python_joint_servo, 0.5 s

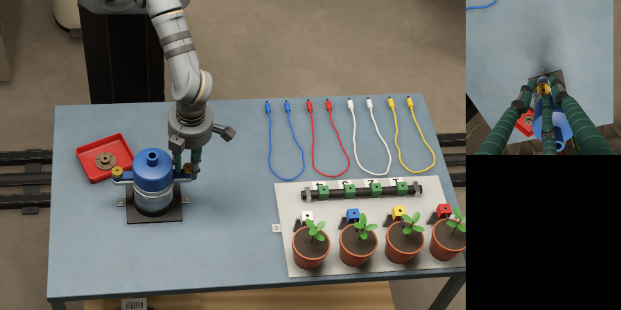R joints -2 -20 46 80 -17 63 67, 625 174 148, 0 0 -100, 88 47 0, 35. Torso joints 822. Camera 1650 99 1634, -58 10 -81, 7 99 7
arm.servo_j([-0.035, -0.356, 0.809, 1.392, -0.297, 1.099, 1.176])
arm.gripper.move(0.035)
torso.move(0.822)

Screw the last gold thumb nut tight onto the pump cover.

arm.servo_j([0.039, -0.454, 0.823, 1.356, -0.305, 1.124, 0.096])
